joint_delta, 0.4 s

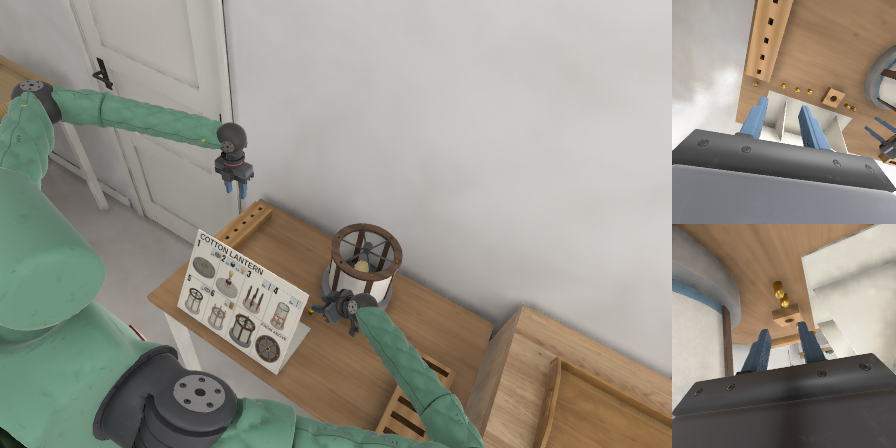R joints 54 64 -82 116 95 -36 137, 631 -193 864, 13 70 -70, -98 18 1, 38. L joints 98 49 -100 114 -88 84 69, 707 197 1092, 0 0 -100, 9 -100 0, 44. Torso joints 765. Base. Camera 2 -463 1981, 63 26 -73, 49 -86 11

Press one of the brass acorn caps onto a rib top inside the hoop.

R456463500470490565484500 L493519497507492498488500 B500500500
